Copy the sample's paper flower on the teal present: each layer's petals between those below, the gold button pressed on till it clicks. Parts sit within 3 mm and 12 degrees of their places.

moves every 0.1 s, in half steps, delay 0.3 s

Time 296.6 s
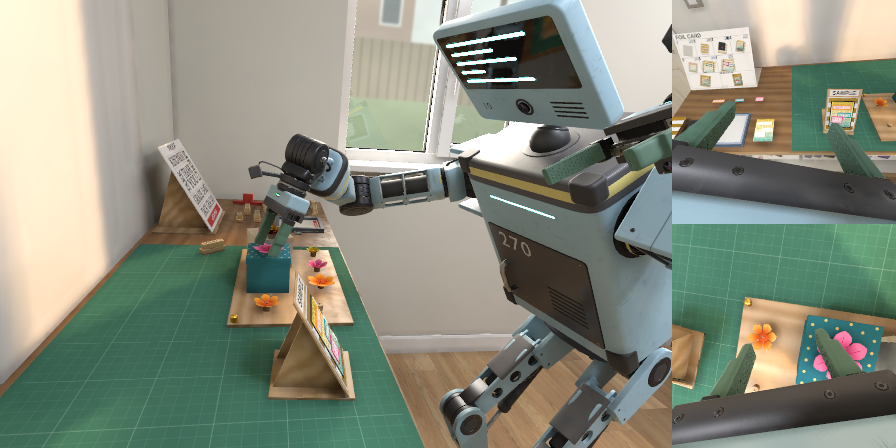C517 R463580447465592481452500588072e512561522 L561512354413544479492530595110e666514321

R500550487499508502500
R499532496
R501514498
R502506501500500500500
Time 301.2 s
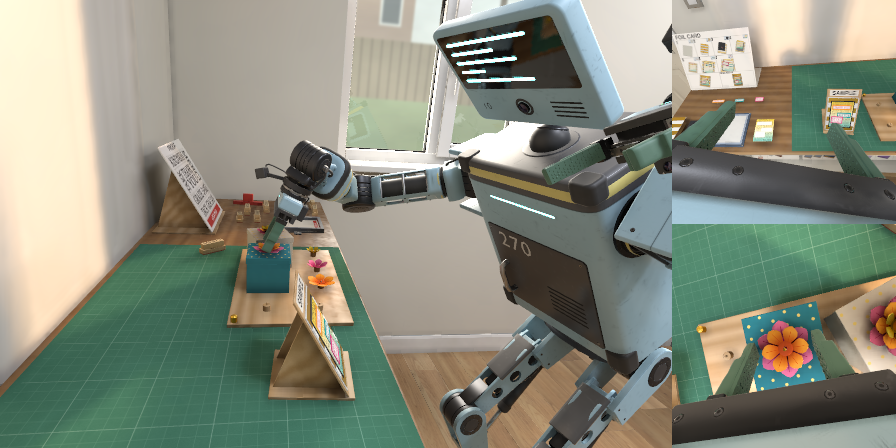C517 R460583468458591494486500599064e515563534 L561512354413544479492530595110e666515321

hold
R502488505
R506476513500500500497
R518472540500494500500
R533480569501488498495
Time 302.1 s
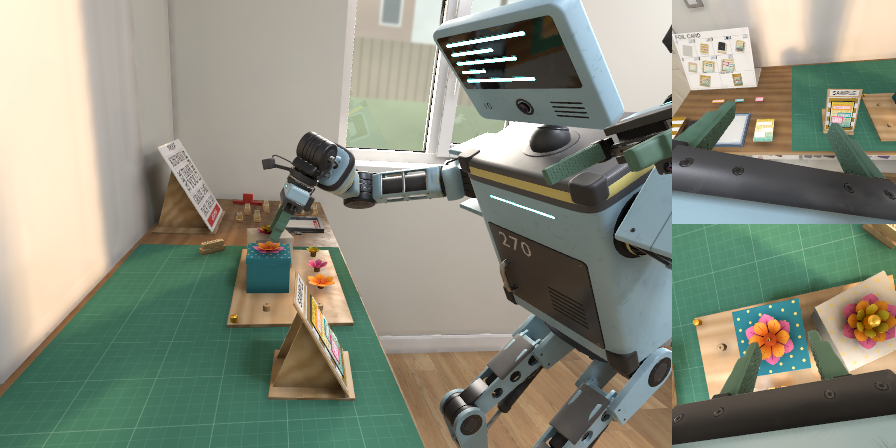C517 R464578476459591492481500598056e517561542 L561512354413544479492530595110e666515321

R544542592501474496500
R541548587501476496500
R536548577501480496500
R532546566501486498500
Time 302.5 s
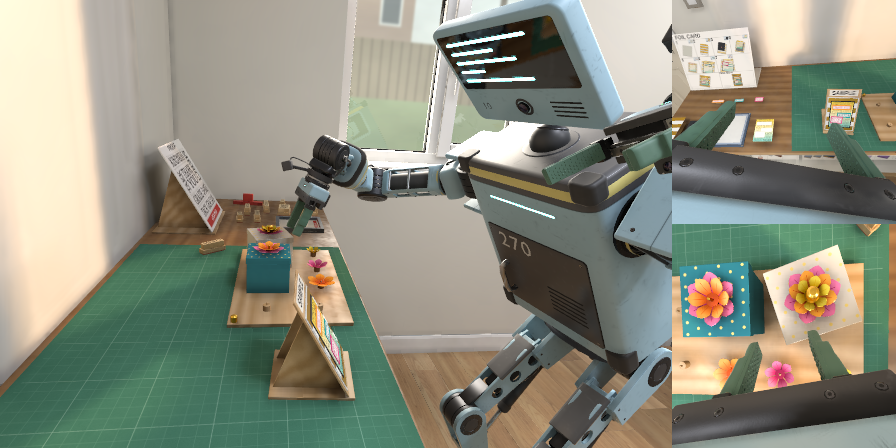C517 R476584499463592485462500593056e535559571 L561512354413544479492530595110e666515321

R522532546501492498500
R513520528501496498500
R506510513
hold
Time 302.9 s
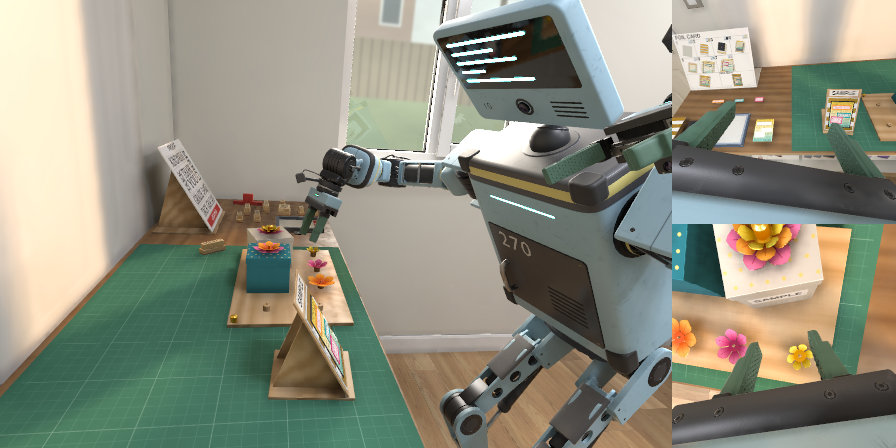C517 R483592513467593482451500587056e547551582 L561512354413544479492530595110e666515321

hold
hold
R500510500
R500520500500498500500
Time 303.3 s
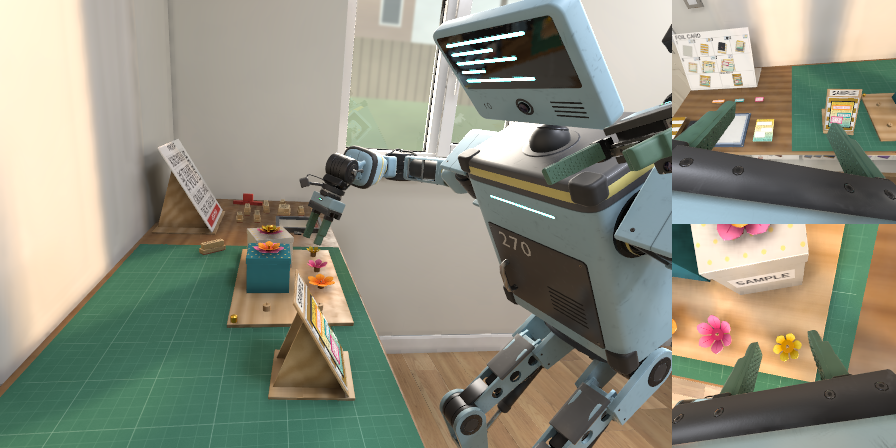C517 R485595517468593481449500586056e551548585 L561512354413544479492530595110e666515321

R500526500
R500526500500500500494
R502520501
R500512500
hold
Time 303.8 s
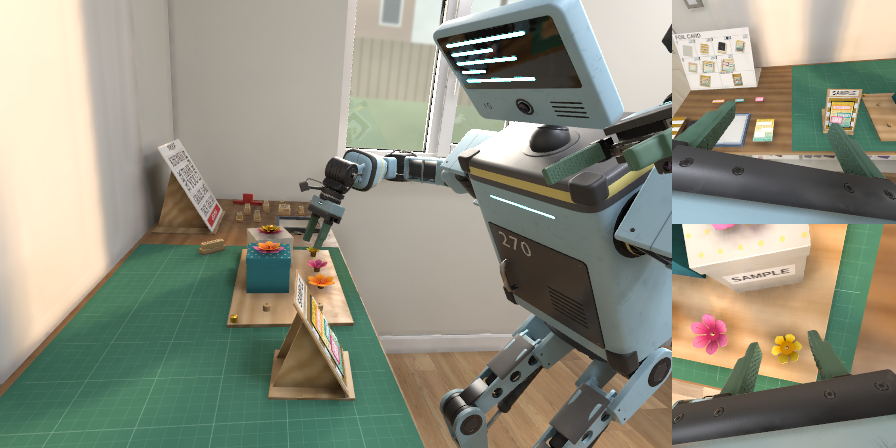C517 R485598517468593481449500586056e552548585 L561512354413544479492530595110e666515321

hold
R500500500500500500488
hold
R500498500
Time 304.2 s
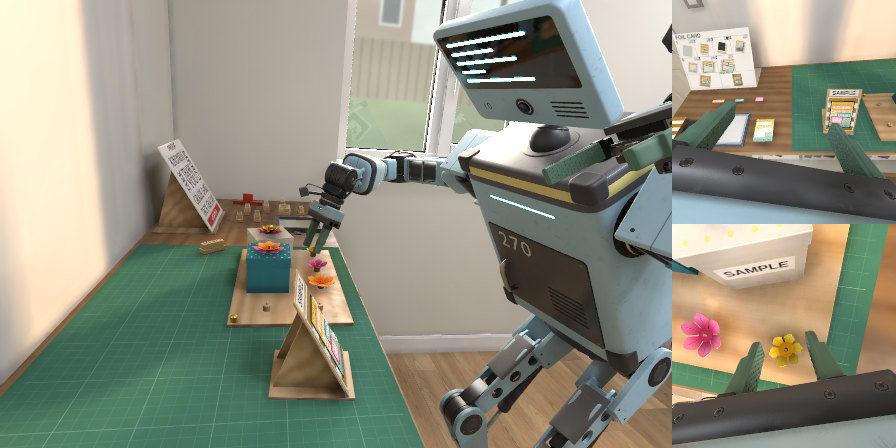C517 R485601517468593481449500586050e552549585 L561512354413544479492530595110e666515321

R500492500500500500497
R501480498
R495464485500498500496
R485450469500498500509
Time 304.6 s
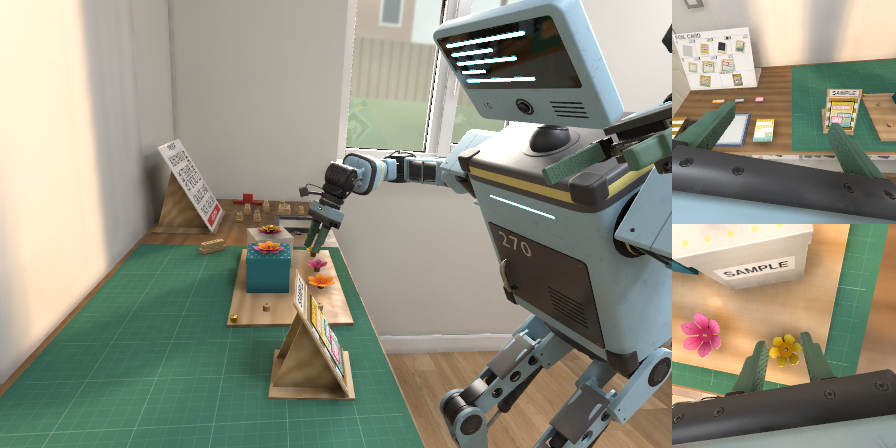C517 R485601517468593481449500586039e552549585 L561512354413544479492530595110e666515321

R475436451500496500500e446528460
R469430438500494500500e433534444
R467436427500492500500
R463448419500492500500
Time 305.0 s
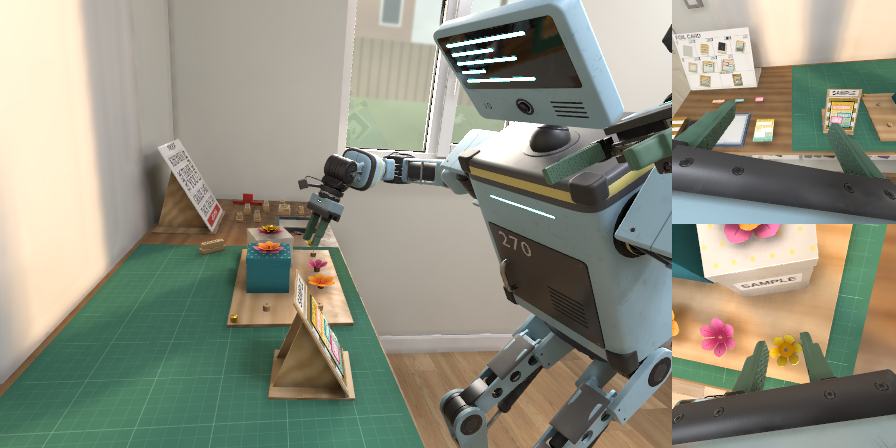C517 R483593512468593481448500585039e545553581 L561512354413544479492530595110e666514321

R459458411500492500500
R458470409500492500500
R455482405499492502500
R457492406499494502500
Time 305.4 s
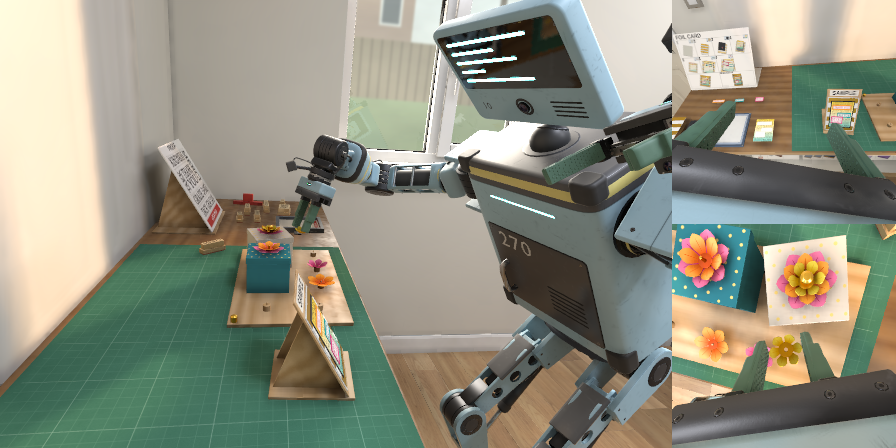C517 R476581498469593479444500583039e533558568 L561512354413544479492530595110e666514321

R462498416499494502500
R467502431
R477506451500498500500
R485506469
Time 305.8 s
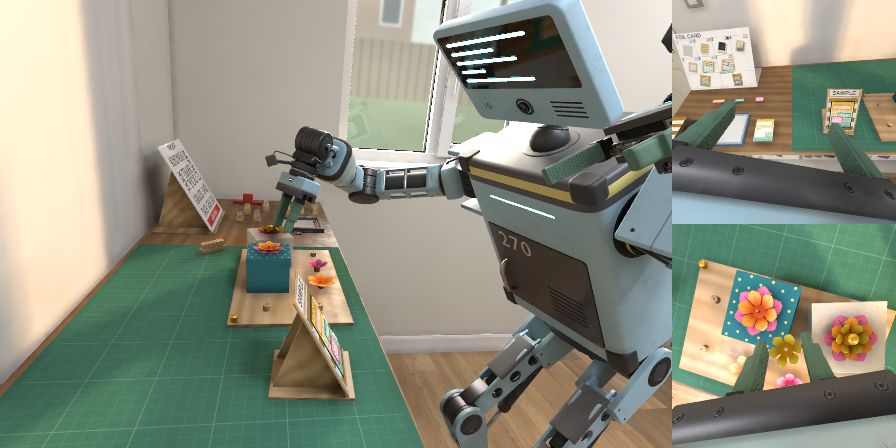C517 R466577479471593477439500579039e519560548 L561512354413544479492530595110e666514321

R492502487
R497500497499500502500
hold
R502500501
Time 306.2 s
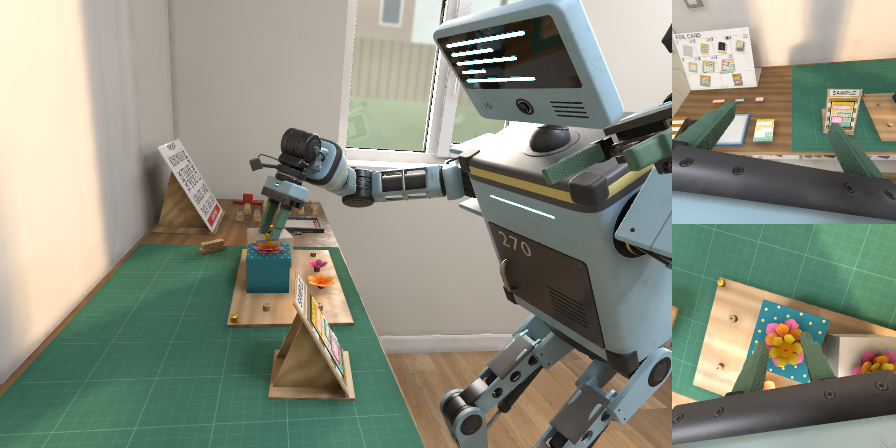C517 R460578467471593477438500578039e515559537 L561512354413544479492530595110e666514321

hold
R500506500
R500512500
R500514500
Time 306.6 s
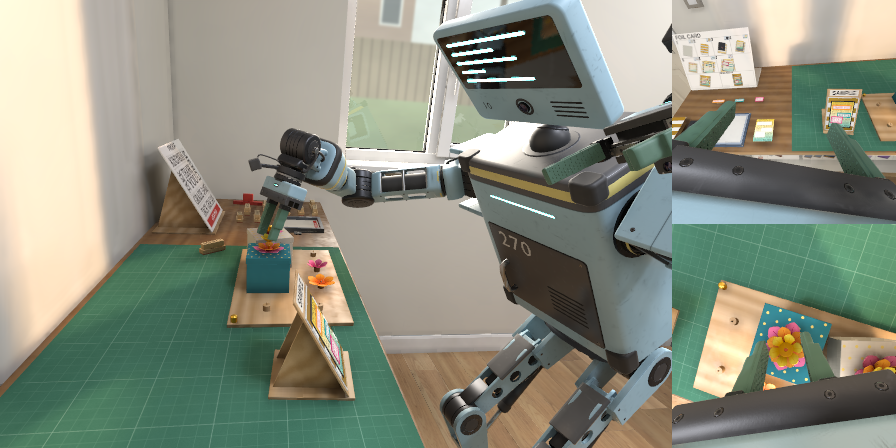C517 R460578467470593477438500578039e515559537 L561512354413544479492530595110e666514321

R500512500
R500512500
R499512502
R497510501
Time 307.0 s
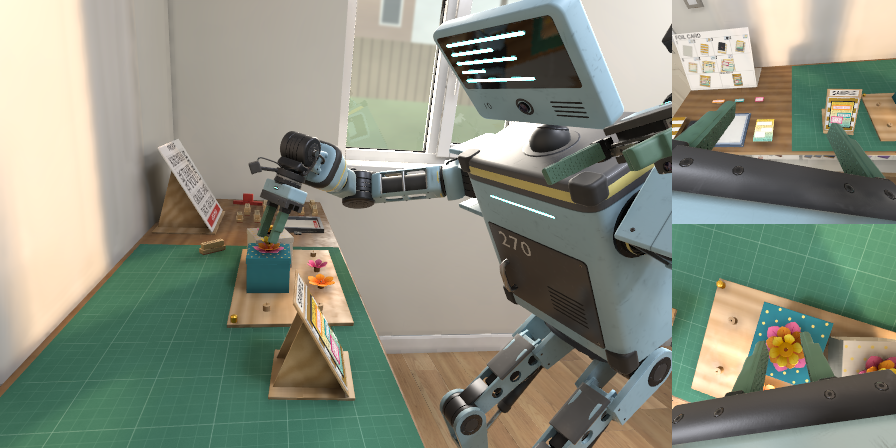C517 R460580467471593477438500578039e515560537 L561512354413544479492530595110e666515321

R498508499500502500510
R500504500500502500509
hold
hold
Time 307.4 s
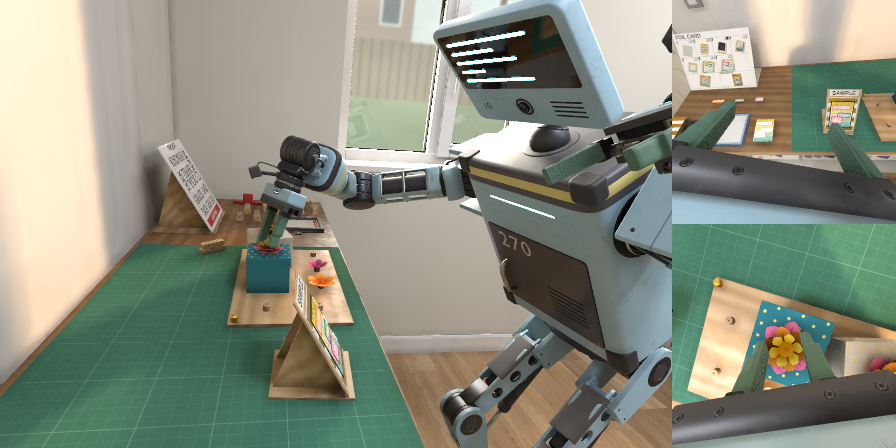C517 R460582467471593477437500578039e516561538 L561512354413544479492530595110e666515321

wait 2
R499490496
R498480487500500500495
R493476461
R487482436499500502487
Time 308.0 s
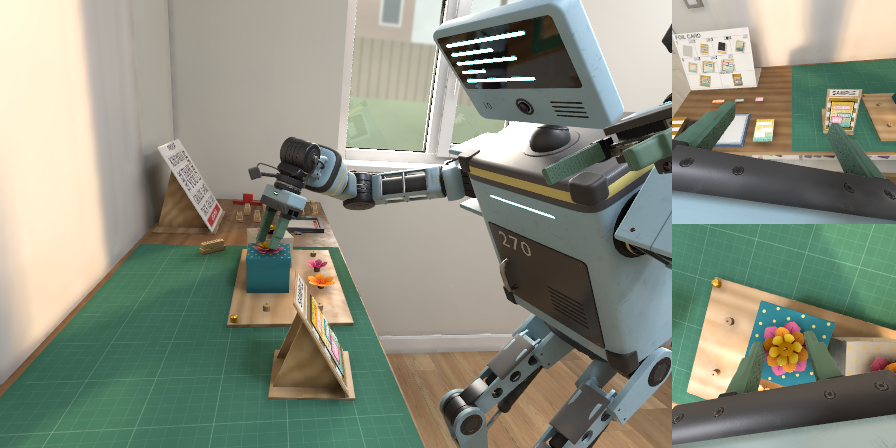C517 R460582467470593477438500579048e516561538 L561512354413544479492530595110e666515321

R483496416499502502500
R482512409497506503496
R480530406497506503500
R480542412496506505500
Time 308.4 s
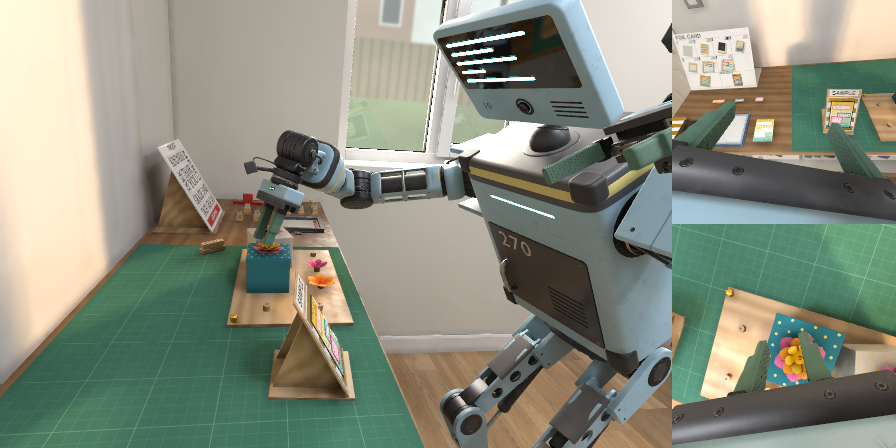C517 R459578459470592477438500579032e513559530 L561512354413544479492530595110e666514321

R483552416496506505500
R483558422496506505500
R486556433
R489550447499502504500
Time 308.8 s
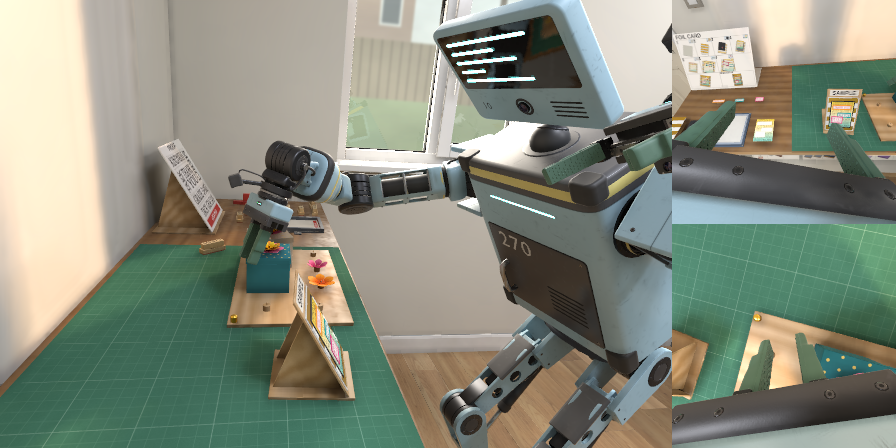C517 R454584440467591476441500581028e511559513 L561512354413544479492530595110e666514321

R491534465
R495522479
R497510490
hold
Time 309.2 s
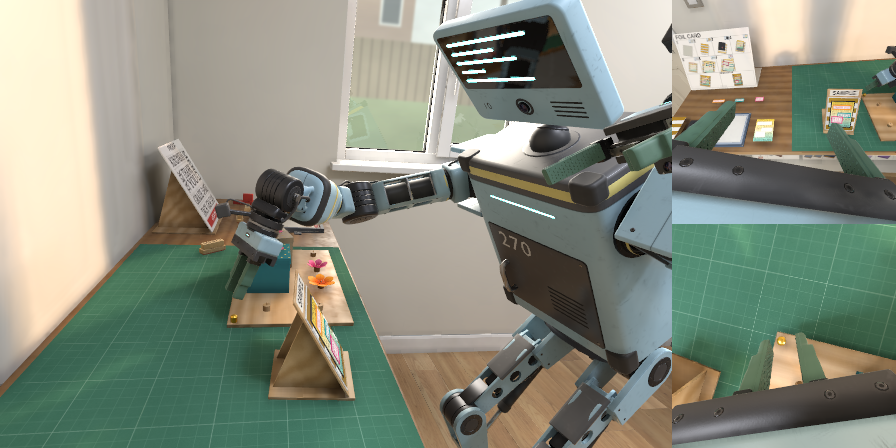C517 R451595426464590476443500582028e513562500 L561512354413544479492530595110e666514321

hold
hold
R501510503
R502520505
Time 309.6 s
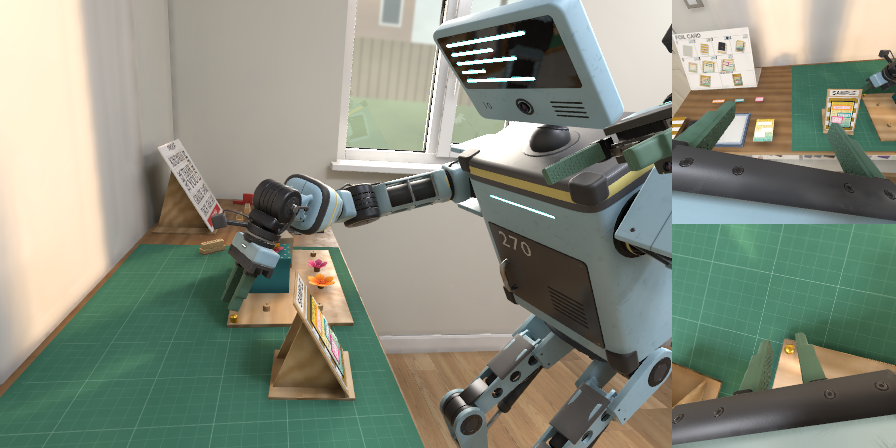C517 R450598423464590475444500583028e514562497 L561512354413544479492530595110e666514321

R501528504
R499526504500502500494
R499520502
R502512501
hold
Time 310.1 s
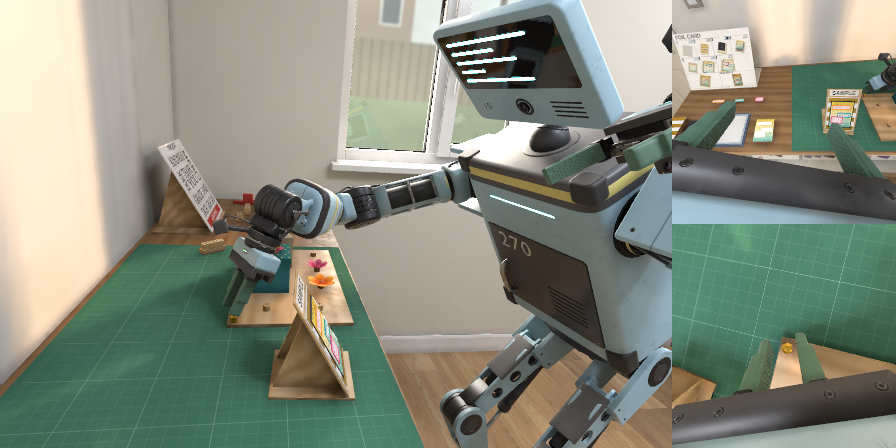C517 R450602424464590476444500583028e514564498 L561512354413544479492530595110e666515321

hold
R500500500498500499487
hold
hold
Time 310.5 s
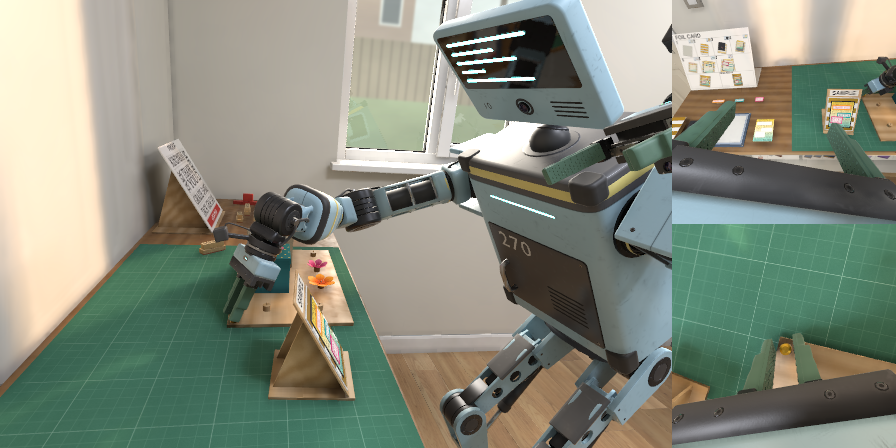C517 R451605424464590476444500583022e514565499 L561512354413544479492530595110e666515321

hold
R500498500500500500496
R500492500500500500504
R499480502
R502460513500504500500
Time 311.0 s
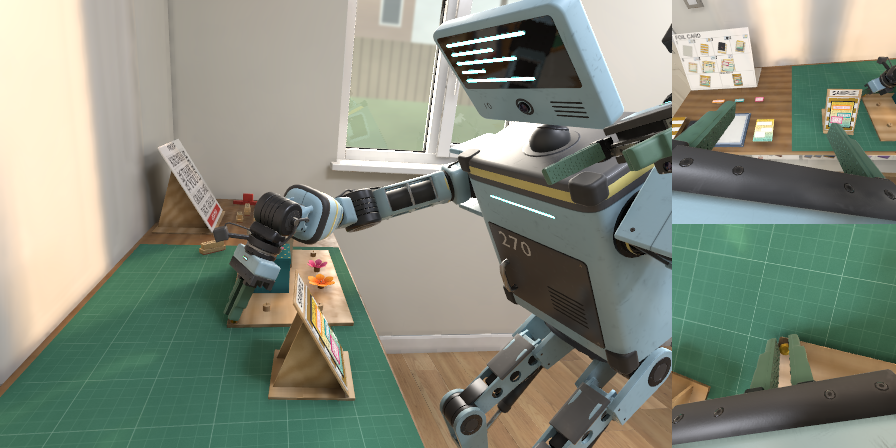C517 R451605424464590475444500583013e514566499 L561512354413544479492530595110e666515321

R506442530502508501500
R510424548502516501500
R511418563500524500500
R514424579501530498500
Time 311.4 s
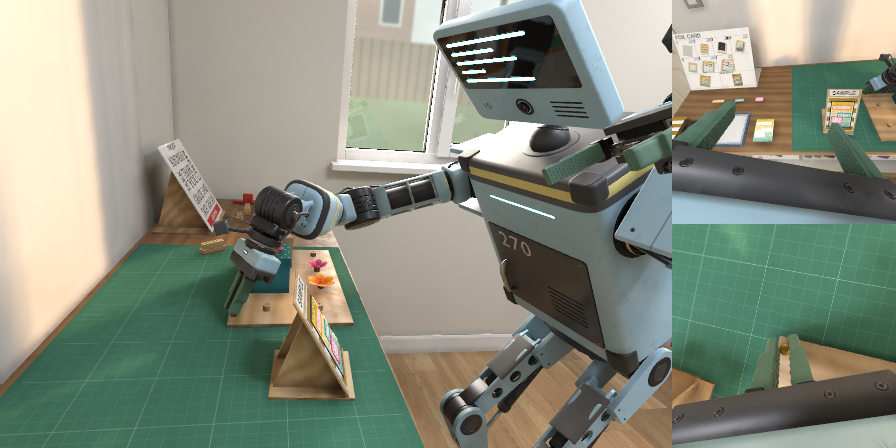C517 R451600425463590476445500584012e514564500 L561512354413544479492530595110e666515321

R516436591501532498500
R520456598501532498500
R522472605501530498500
R519490600501524498500e511514572
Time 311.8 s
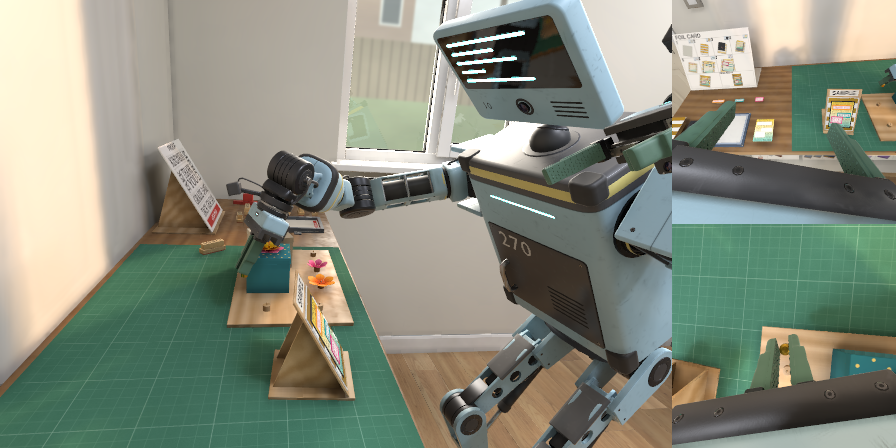C517 R453584438460590482459500591012e511559510 L561512354413544479492530595110e666515321

R517502584500518500500
R512508562501512498500
R508506537501506498500
R505504517
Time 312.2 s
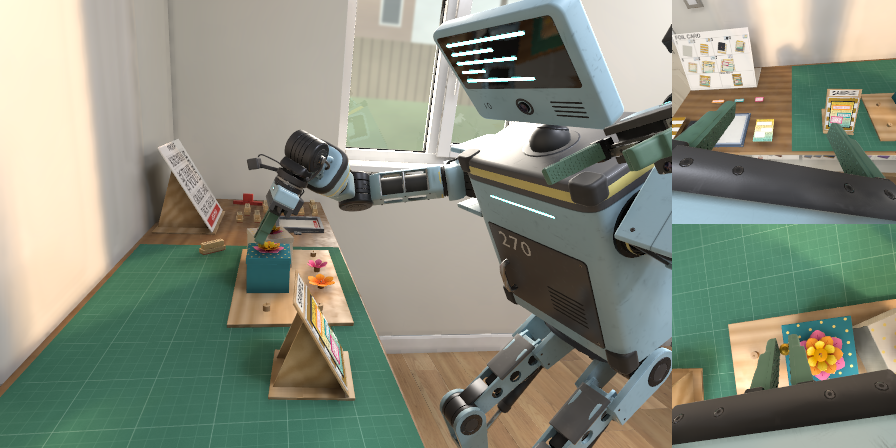C517 R458576459457590490479501598012e512559526 L561512354413544479492530595110e666515321

R501502504502502501500
hold
hold
hold
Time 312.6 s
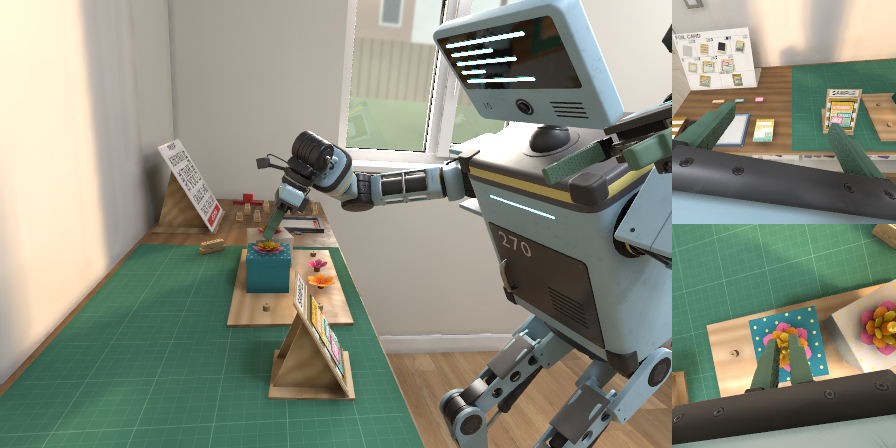C517 R460578468457590493485500599012e514561533 L561512354413544479492530595110e666515321

R500504500
R500508500
R500512500
R500512500
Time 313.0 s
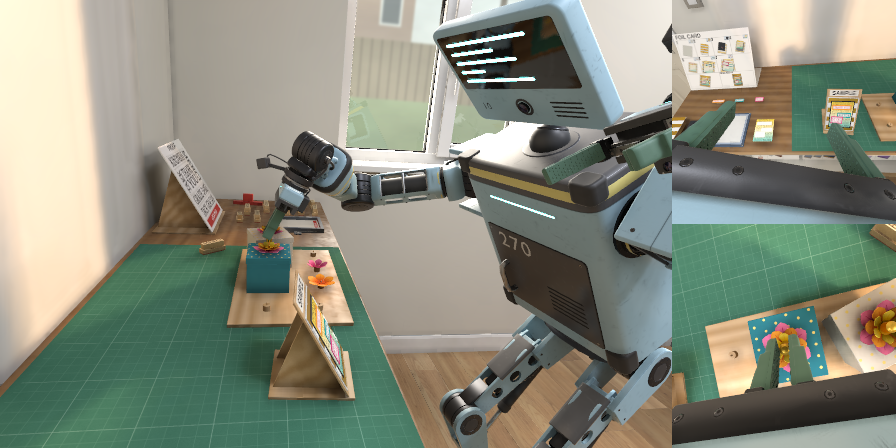C517 R460578468457590494485500599012e514561533 L561512354413544479492530595110e666515321

R500512500
R500510500
R500510500
R500510500
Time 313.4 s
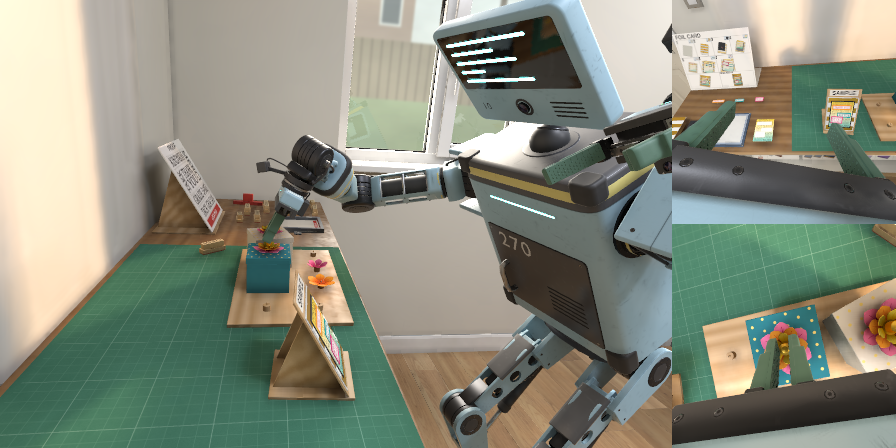C517 R460580468457590494485500599012e515562533 L561512354413544479492530595110e666515321

R500510500
R500512500
hold
hold
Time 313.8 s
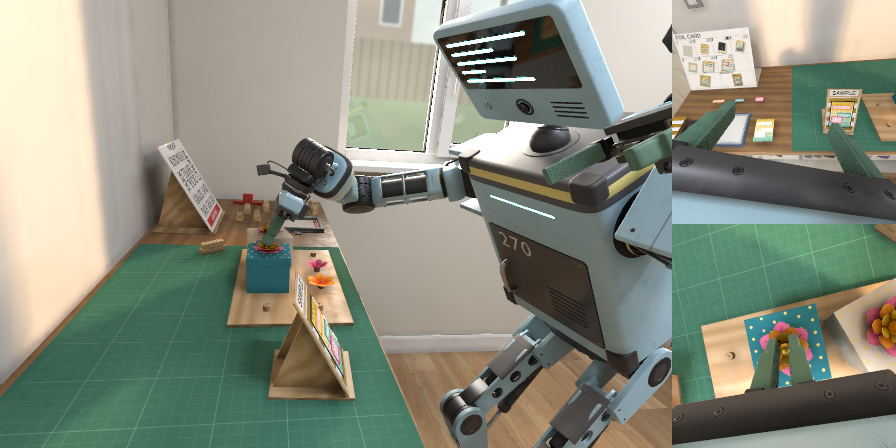C517 R460582468456590494485500599012e515563533 L561512354413544479492530595110e666515321

R500504500
R500496500
hold
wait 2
R500496500498500499510
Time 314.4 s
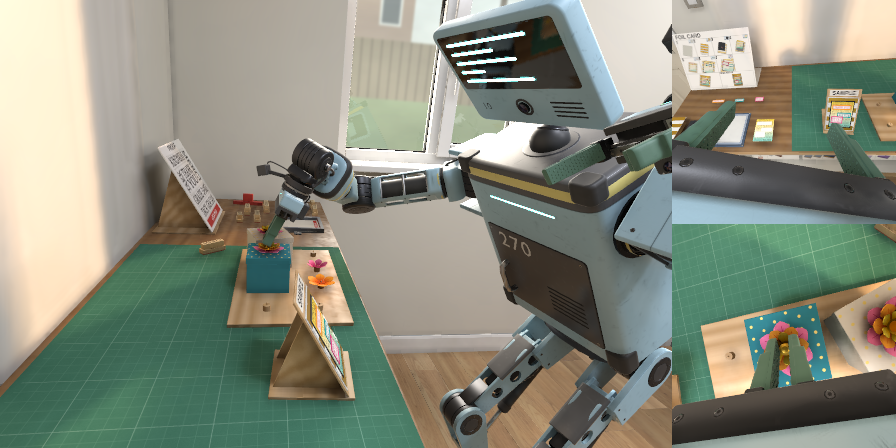C517 R460582468457590494485500599012e515563533 L561512354413544479492530595110e666515321

R500496500500500500507
hold
R500500500
R500494500
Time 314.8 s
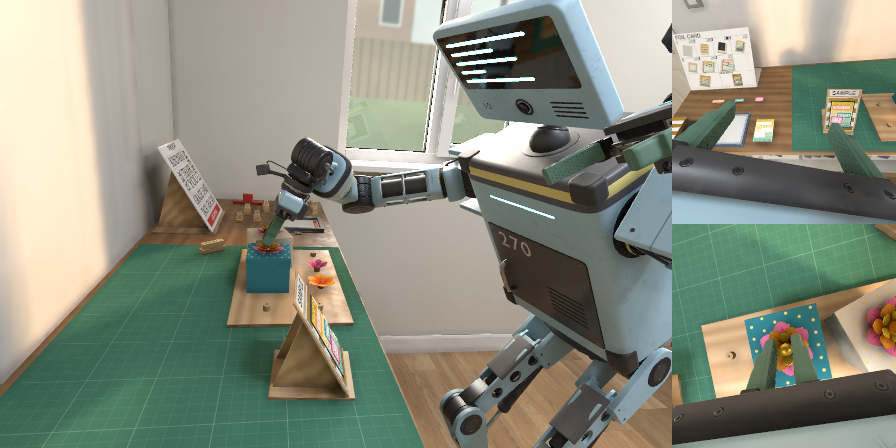C517 R460581468457590493485500599021e515563533 L561512354413544479492530595110e666515321

R500484500
R504466501500500500538e495478502
R508446503e490452509
R523430508500500500540e492432523
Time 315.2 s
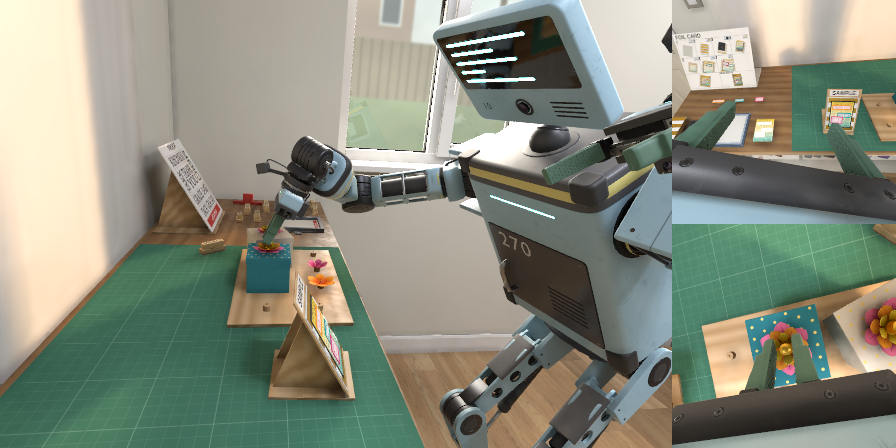C517 R460580468457590494485500599019e515562533 L561512354413544479492530595110e666515321

R547432517501498498540e499426538
R560444523501500498540e507430547
R560460523501500498540e511444546
R549476517e510458531
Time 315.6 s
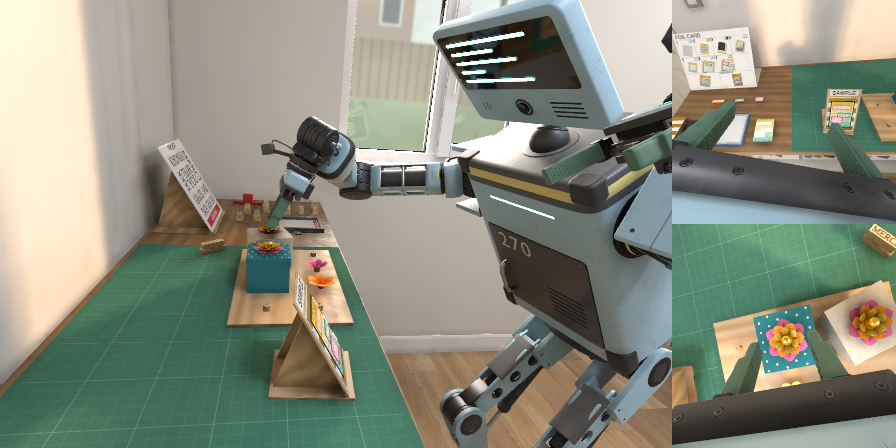C517 R464568469457590494485500599063e513553535 L561512354413544479492530595110e666515321

R532486511e508472520
R517494506e505482510
hold
R502500501
